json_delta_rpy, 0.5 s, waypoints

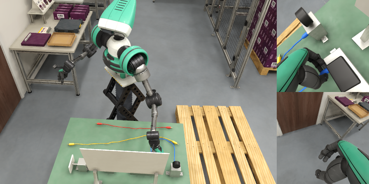R 381 -295 137, 31 9 -95, -7 -99 -12, 27, tips 15 26 125, 24 68 126, 6 68 125, -10 40 66, -21 39 60. L 176 659 53, 36 -24 -90, 69 -58 43, 8, tips 14 -38 123, 22 -61 125, 5 -60 124, -10 -43 56, -22 -42 51. Base. Camera 769 1290 1380, -45 -61 -66, -82 57 3

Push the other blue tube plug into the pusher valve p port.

{"right": {"position": {"x": 0.6, "y": 0.3, "z": -0.2}, "thumb": {"thumb_x": -0.2, "thumb_y": 0.1, "thumb_z": 0.0}, "middle": {"middle_x": 0.0, "middle_y": -0.1, "middle_z": -0.2}, "ring": {"ring_x": 0.0, "ring_y": 0.1, "ring_z": 0.0}, "little": {"little_x": 0.3, "little_y": -0.1, "little_z": 0.0}}, "left": {"position": {"x": 5.4, "y": 6.5, "z": 0.4}, "rotation": {"roll": 0.3, "pitch": -0.2, "yaw": -0.1}, "grip": 0.00, "thumb": {"thumb_x": 5.4, "thumb_y": -24.9, "thumb_z": -11.0}, "index": {"index_x": -0.5, "index_y": 13.6, "index_z": -5.1}, "middle": {"middle_x": 0.1, "middle_y": 12.2, "middle_z": -5.7}, "ring": {"ring_x": -0.1, "ring_y": -0.2, "ring_z": -0.1}, "little": {"little_x": 0.4, "little_y": 0.0, "little_z": -0.1}}}
